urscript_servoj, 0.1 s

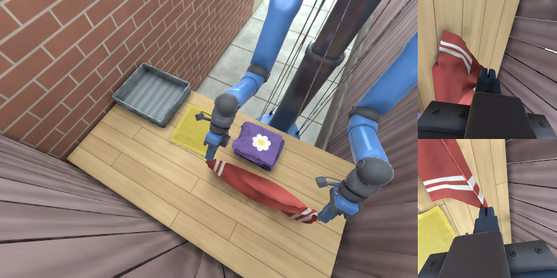R joints 1 16 106 1 -89 -91, 625 -220 277, 53 1 -84, 84 1 53, 2. L joints 0 16 106 0 -89 91, 622 212 277, 53 0 -85, 85 0 53, 2. Torso joints 807. Base. Camera 828 -82 977, -34 -23 -91, -50 86 -3
servoj([0.0155, 0.2777, 1.8427, 0.0167, -1.5560, -1.5942]) # right
rq_move(250) # right
servoj([-0.0085, 0.2721, 1.8505, -0.0036, -1.5588, 1.5828]) # left
rq_move(250) # left
set_torso([0.807])
set_base([0.000, 0.000, 0.0000])

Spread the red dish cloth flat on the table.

servoj([0.0136, 0.2933, 1.7891, 0.0155, -1.5168, -1.5933]) # right
rq_move(241) # right
servoj([-0.0069, 0.2872, 1.8013, -0.0026, -1.5221, 1.5818]) # left
rq_move(246) # left
set_base([0.000, 0.000, 0.0002])
